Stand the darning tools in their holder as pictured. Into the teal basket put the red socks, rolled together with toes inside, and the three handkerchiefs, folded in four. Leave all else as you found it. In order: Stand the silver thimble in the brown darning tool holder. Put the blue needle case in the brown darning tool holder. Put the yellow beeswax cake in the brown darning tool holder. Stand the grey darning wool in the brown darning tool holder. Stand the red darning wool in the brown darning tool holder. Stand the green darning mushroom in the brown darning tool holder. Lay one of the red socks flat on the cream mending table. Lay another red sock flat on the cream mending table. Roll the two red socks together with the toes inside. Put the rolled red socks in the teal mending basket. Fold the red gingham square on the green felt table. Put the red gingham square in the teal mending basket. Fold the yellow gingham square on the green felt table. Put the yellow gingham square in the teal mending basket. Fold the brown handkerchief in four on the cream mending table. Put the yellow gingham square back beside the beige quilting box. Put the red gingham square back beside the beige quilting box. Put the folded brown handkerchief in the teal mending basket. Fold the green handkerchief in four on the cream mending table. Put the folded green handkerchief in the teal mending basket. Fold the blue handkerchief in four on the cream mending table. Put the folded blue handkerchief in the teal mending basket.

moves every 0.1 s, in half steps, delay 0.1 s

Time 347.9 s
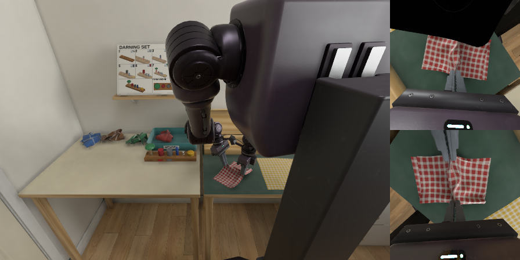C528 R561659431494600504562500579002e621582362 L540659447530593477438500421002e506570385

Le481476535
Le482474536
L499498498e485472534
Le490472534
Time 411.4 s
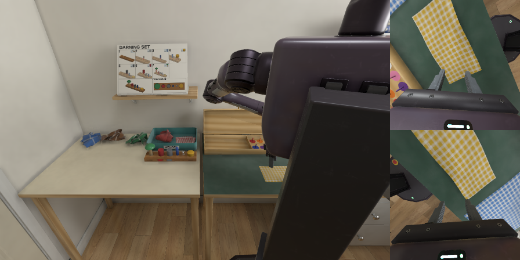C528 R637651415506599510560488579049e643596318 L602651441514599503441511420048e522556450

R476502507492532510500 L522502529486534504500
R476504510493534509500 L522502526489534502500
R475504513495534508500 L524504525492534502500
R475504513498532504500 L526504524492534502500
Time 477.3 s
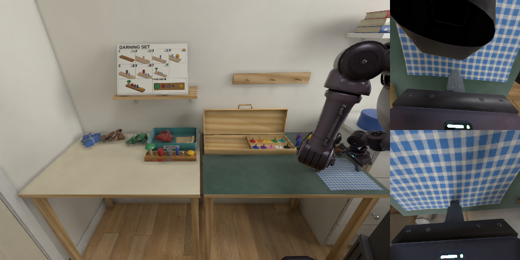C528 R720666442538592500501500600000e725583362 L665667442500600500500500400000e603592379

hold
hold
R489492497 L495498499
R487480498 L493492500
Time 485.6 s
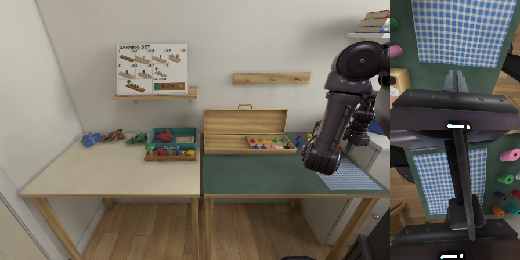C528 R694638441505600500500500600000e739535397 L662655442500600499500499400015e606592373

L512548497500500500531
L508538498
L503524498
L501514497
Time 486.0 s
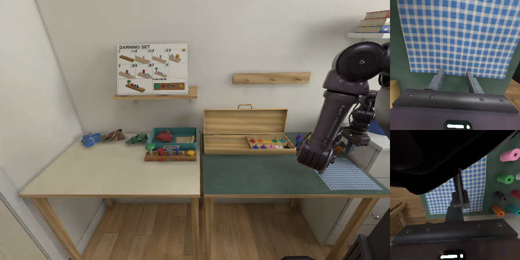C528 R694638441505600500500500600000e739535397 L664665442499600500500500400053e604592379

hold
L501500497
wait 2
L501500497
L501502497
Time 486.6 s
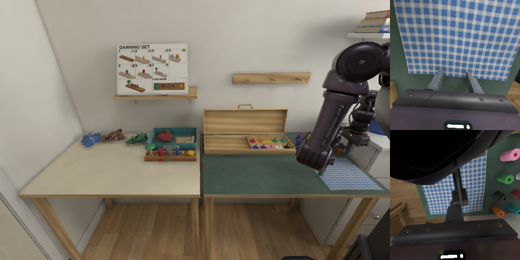C528 R694638441505600500500500600000e739535397 L664667442500600500500500400053e603592380

hold
L499500498
hold
hold
L501500497
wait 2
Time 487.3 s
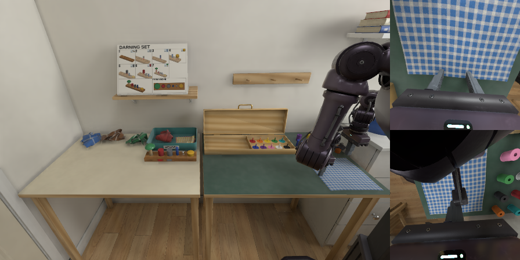C528 R694638441505600500500500600000e739535397 L664667442500600500500500400053e603592380

L501502497
hold
hold
L499502498500500500469
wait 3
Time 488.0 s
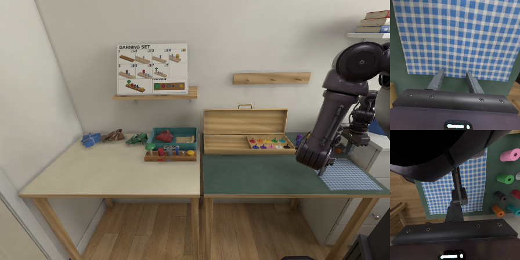C528 R694638441505600500500500600000e739535397 L664667442500600500500500400053e603592380

hold
hold
hold
hold
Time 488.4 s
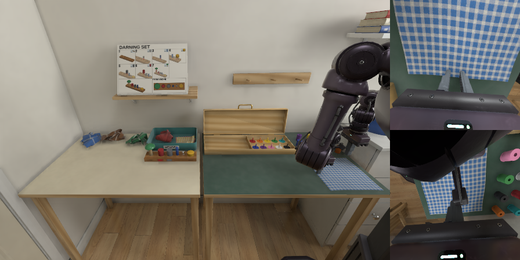C528 R694638441505600500500500600000e739535397 L664667442500600500500500400022e603592380

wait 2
R499496498 L498490497500500500511
R501492497 L495472496500500500518
R501484497 L488444495
R501480497 L477422493
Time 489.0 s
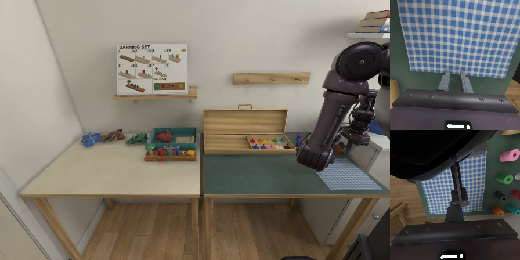C528 R694637441505600500500500600000e739534397 L663663442500600500500500400022e603592378

R500478496 L472406491
R500478496 L468400489
R501480497 L471398489
R502484499 L476404491
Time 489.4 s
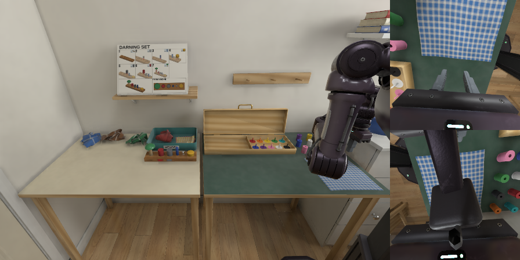C528 R694633441505600500501500600000e740532397 L657643440500600500500500400040e607591367

R502490499 L486440492
hold
hold
L500498500
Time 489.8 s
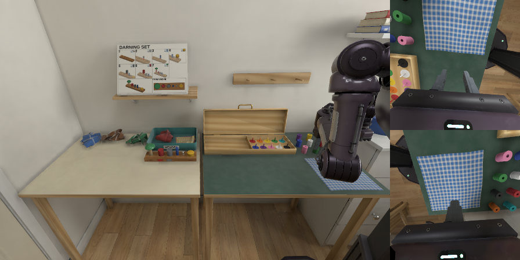C528 R694631441505600500501500600000e741531397 L655633439500600500500500400040e612590362

hold
R500500496 B498505504
B495513511
B491522520
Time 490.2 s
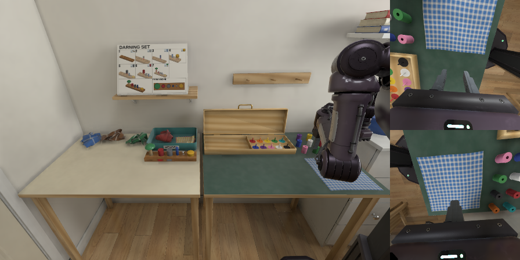C528 R693631441505600500500500600000e740531397 L653632440500600500501500400040e611590362

B488531528
B484539535
B482545540
B479550545
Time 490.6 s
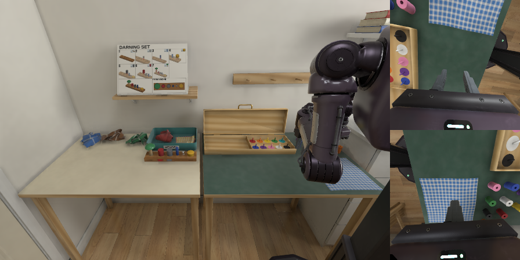C528 R667631446505600501490500600000e721531405 L628632441500600500510500401040e596590360

B477554549
B476556551
B476557552
B475557552
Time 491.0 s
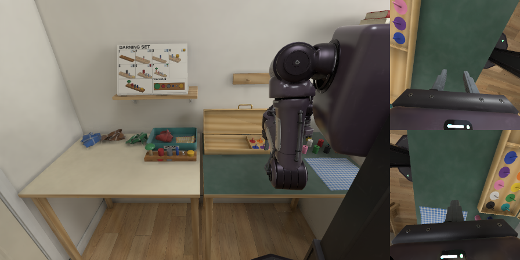C528 R625631449505600502476500597000e686531417 L587632438500600500525500403040e568590353

B476556550
B478553547
B480548543
B482542538
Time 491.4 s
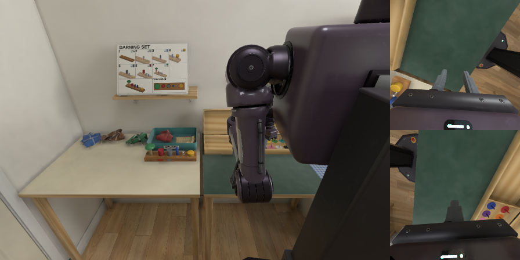C528 R583631445505600502461500592000e647531423 L547633429500600500539500408040e541590342

B486535532
B489527525
B493518516
B497509508
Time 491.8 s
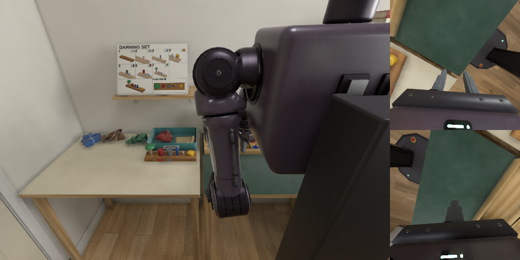C528 R558631440505600503453500588000e623531423 L524633420500600500547500412040e524590333

B500504502
B500506500
B501514499
B501522500
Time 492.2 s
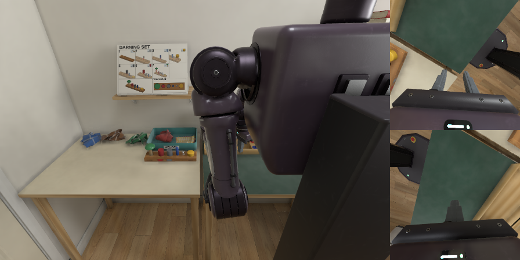C528 R556631440504600503453500588000e618531423 L522632420500600500548500412040e521590332

B501529500
B501535501
B502541500
B502546500
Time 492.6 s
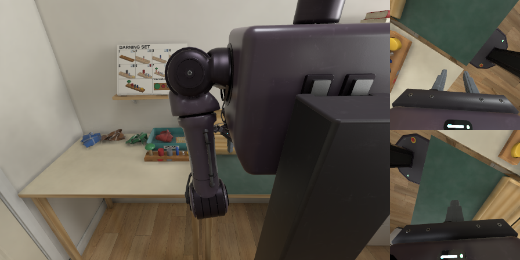C528 R541631440505600503452500588000e605531424 L507632420500600500548500412040e509590332

B502550500
B502554500
B503557500
B503559501
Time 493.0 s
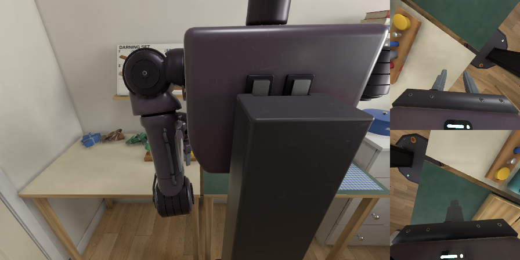C528 R519631442504600503453500588000e584531425 L485632421500600500548500412040e487590333

B503561501
B502561500
B502561500
B503559500
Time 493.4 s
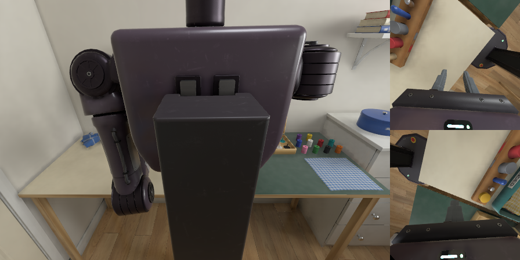C528 R492631443505600503452500588000e557531426 L458633423500600500548500412040e461590334

B503557500
B502554500
B502551500
B502546501
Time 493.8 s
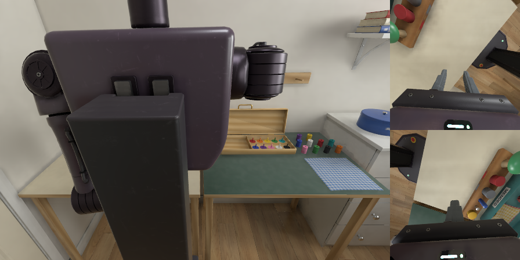C528 R467631444505600503452500588000e532531427 L433633424500600500548500412040e435590335

B502541501
B501536500
B501530500
B501523500
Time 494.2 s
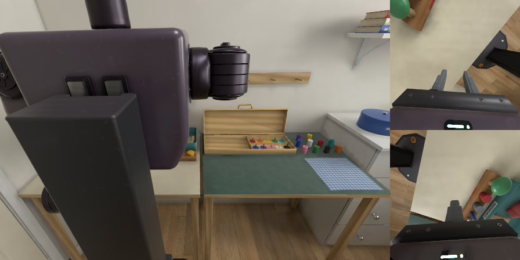C528 R449631445505600503452500588000e513531428 L415633424500600500548500412040e417590336

B501515500
B501508500
B501505500
B504509500
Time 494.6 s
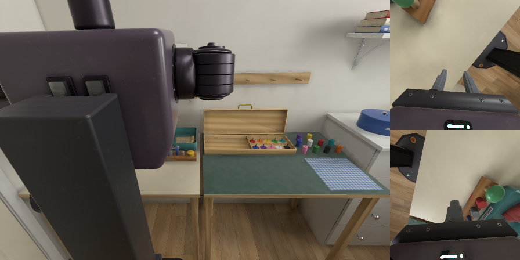C528 R443631445505600503452500588000e506531429 L409633425500600500548500412040e409590337

B508519500
B513531500
B516541500
B520548500
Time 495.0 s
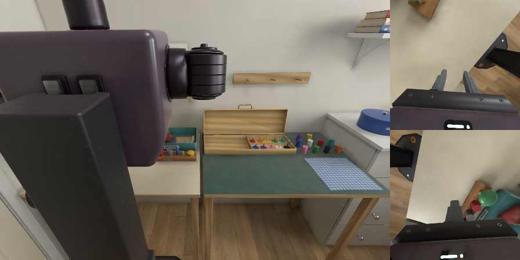C528 R435631449504600503452499588000e498531432 L401632429499600500548500412040e402590340

B522552500
B523555500
B522554500
B522552500
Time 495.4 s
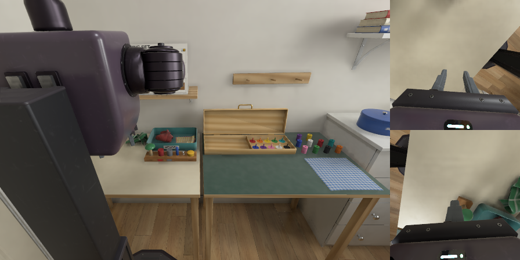C528 R410631459505600503452500588000e475531441 L376633439500600500548500412040e379590349

B520548500
B517542500
B514533500
B510523500
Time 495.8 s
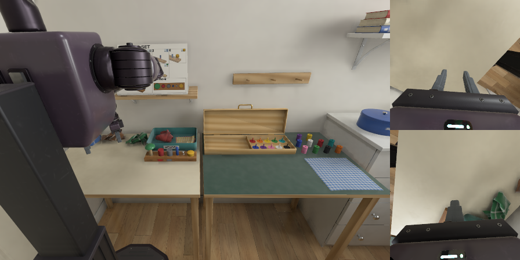C528 R390631467505600503452500588000e454531450 L356633447500600500548500412040e358590358

B505512500
hold
hold
hold
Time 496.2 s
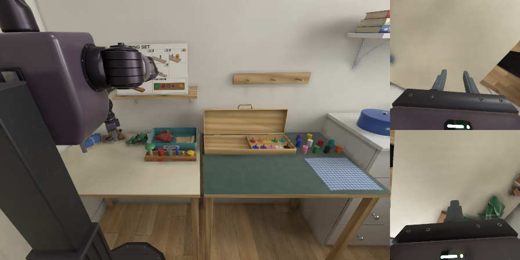C528 R386631469505600503452500588000e448531453 L352632449500600500548500412040e351590360

hold
hold
hold
hold
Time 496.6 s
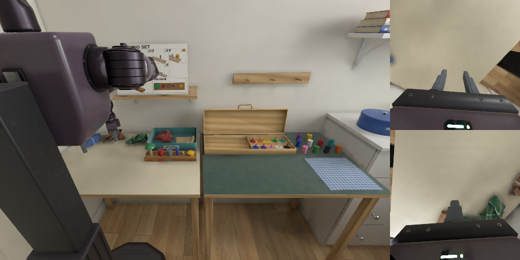C528 R386631469505600503452500588000e448531453 L352633449500600500548500412040e352590361

hold
hold
Le490502503
Le472502500
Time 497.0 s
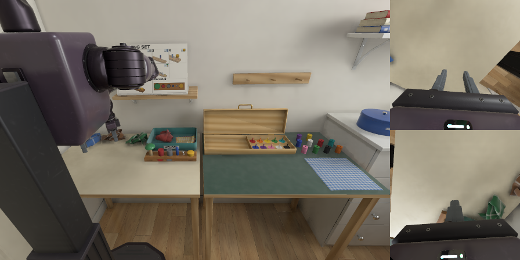C528 R386631469505600503452500588000e448531453 L352632449500600500548500412040e352590361

Le460502498
Le458502499
Le458502504
Le458502508
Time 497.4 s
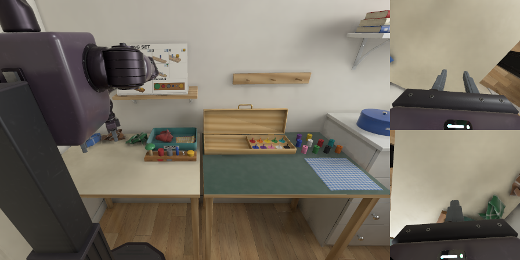C528 R386631469505600503452500588000e448531453 L352632449500600500548500412040e344590359

Le460502512
Le460500514
Le460500519
Le462500522
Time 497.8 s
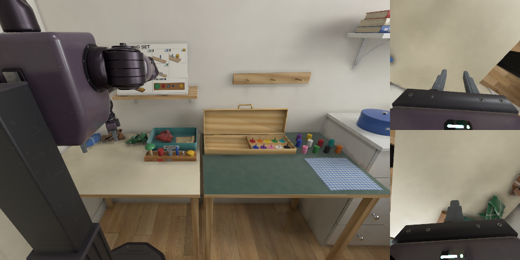C528 R386631469505600503452500588000e448531453 L352632449500600500548500412040e335590361

Le464500526
Le463498529
Le465498532
Le466498536
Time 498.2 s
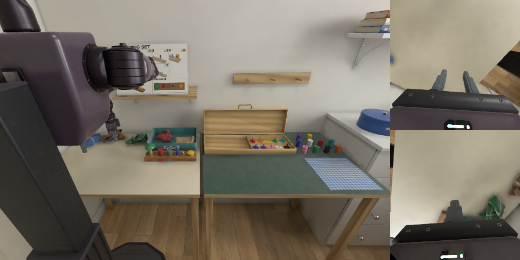C528 R386631469505600503452500588000e448531453 L352633449500600500548500412040e326590365

Le465496539
Le464494542
Le466492545
Le476494535
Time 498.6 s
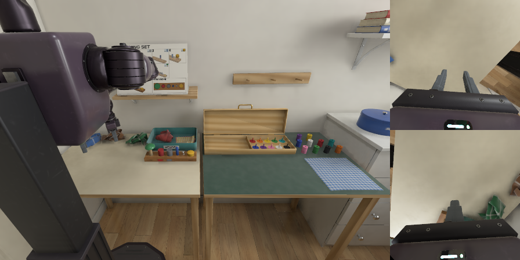C528 R386631469505600503452500588000e448531453 L352633449500600500548500412040e318589373

hold
hold
R504496495500502504514
R509494495499504510508
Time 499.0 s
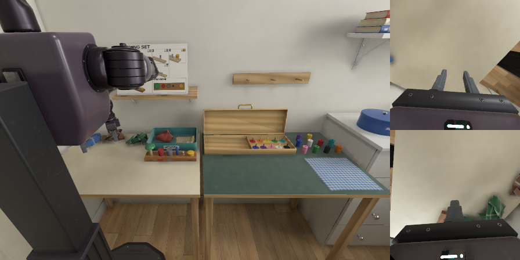C528 R386631469504600503452500588000e448531453 L352633449500600500548500412040e315588376

R510494494499506514500
R509494495498508520511
R508494493497510523500
R510492494496510525510
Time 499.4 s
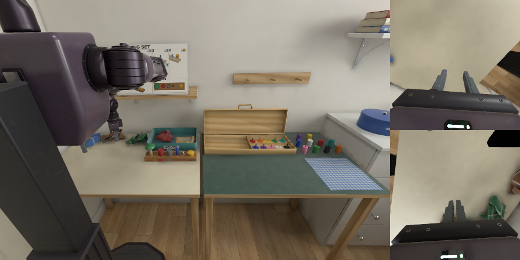C528 R387630468492600502457495590006e458532453 L352632449500600500548500412040e315588376

R510490494497512527500
R512490493497512530506
R513490495498512532500
R512490497498514532505
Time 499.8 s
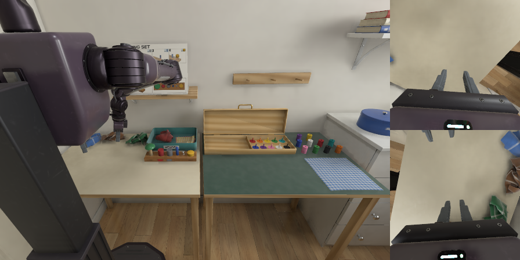C528 R389628467472596501467489594022e474534450 L352632449500600500548500412040e315588376

R512488497496514533500
R512486497496514533506
R513486499496514533500
R513486502497514534506e558512457
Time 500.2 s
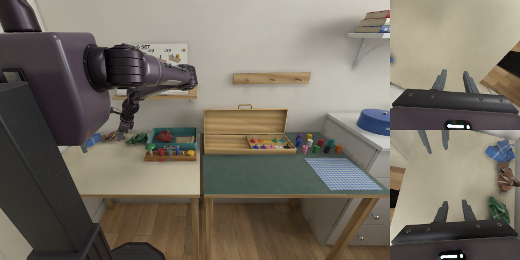C528 R392626467450586503481486597033e491538442 L352632449500600500548500412040e315588376

R513486502497514534500
R514486504496514533505
R511486507498512532500
R510486508498512532505
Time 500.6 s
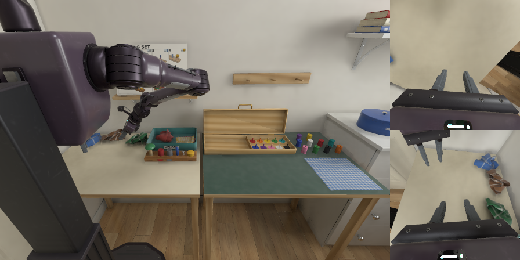C528 R395623468430572507495485599044e503541432 L352632449500600500548500412040e315587376

R511486510498514532500
R511488510497514530505
R509488511497512527500
R507488512497510527504
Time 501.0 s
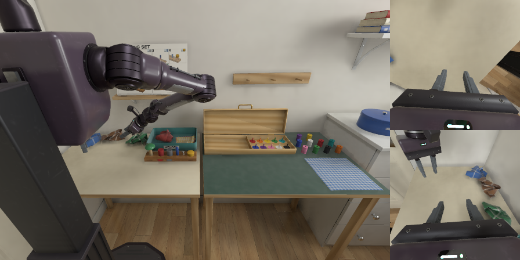C528 R397620471417554513508488599054e509545423 L352632449500600500548500412040e315587376

R507488512498510524500
R506490510499510522500
R503492510498508520500
R502492508499508517500
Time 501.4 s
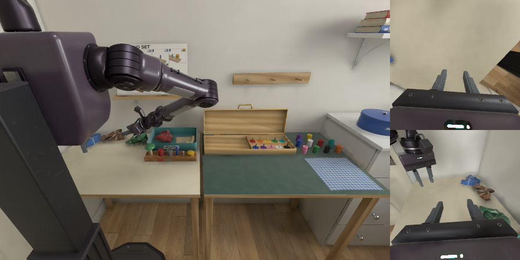C528 R399618474410539519517492598058e511548419 L352632449500600500548500412040e315587376

hold
R500500500499502503506
hold
hold
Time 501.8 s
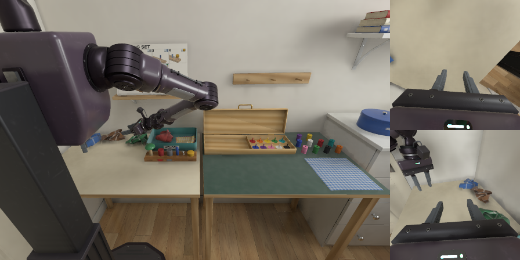C528 R399618475408534521520494598058e511550417 L352632449500600500548500412040e315587376

hold
R500498496502500499506
R501498497502500499497
R499498498
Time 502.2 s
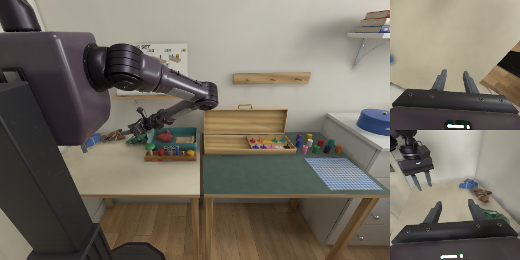C528 R399617475408534521520493598064e511550417 L352632449500600500548500412040e315587376

hold
R499498498500500500507
hold
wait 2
R498498497
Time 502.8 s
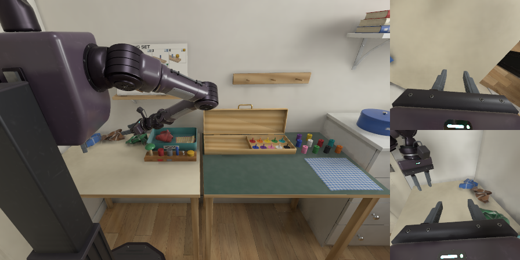C528 R399617475408534521520493598061e511550417 L352632449500600500548500412040e315587376

R496498498
hold
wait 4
L497500499
L494500506502498503500
